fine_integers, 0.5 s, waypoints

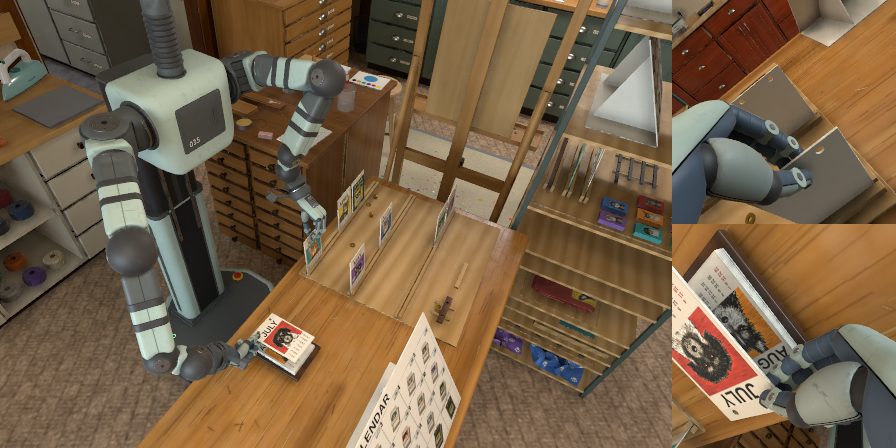R 474 -239 77, -4 99 -13, 6 -12 -99, 0, tips 13 36 104, 19 46 105, 6 45 105, -8 30 51. L 407 88 132, 12 -25 -96, -99 -9 -10, 3, tips 13 -32 105, 20 -47 106, 6 -47 106, -9 -34 55. Base. Camera 915 -620 1048, -37 61 -71, 83 55 4
47391,-23873,7679,-16960,-774,-133,0,1271,3577,10388,1927,4559,10490,556,4483,10473,-816,3046,5053,40739,8802,13154,22153,-20489,3989,277,1305,-3175,10507,2016,-4681,10582,563,-4744,10563,-850,-3406,5548,0,0,0

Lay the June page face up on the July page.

47368,-23843,6943,-16957,-767,-114,55,1471,5340,9583,1775,3698,10088,457,3619,10021,-818,3038,5050,40767,8800,13151,22152,-20486,3986,0,1487,-5094,9721,1852,-3710,10168,464,-3833,10157,-850,-3406,5248,-10,-6,5
